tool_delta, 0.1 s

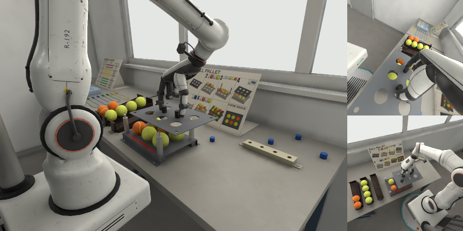R -21 250 707, -15 98 -16, -66 2 75, 63, tips 21 9 177, 21 124 178, 9 64 89, -15 61 79, -31 59 72. Base. Camera 436, -2 37 93, 100 4 0

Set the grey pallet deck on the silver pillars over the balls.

R498549500498499500485t501518500i501482500m500500501r500500500l501499500 B500500500
